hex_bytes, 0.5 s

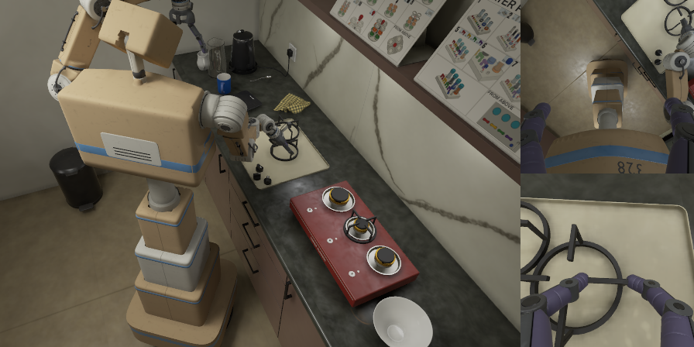R 175 1268 1407, 52 82 24, 41 1 -91, 41, tips 0 -29 145, 0 29 146. L -258 736 1370, 0 100 0, 97 0 -23, 126, tips 0 75 146, 0 -74 147. Base. Camera 1333, 2 72 70, 100 -3 0

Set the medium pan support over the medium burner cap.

94A8486467DB7F4823CBA800800800800800800800800800800800800000800800800800800800800800800
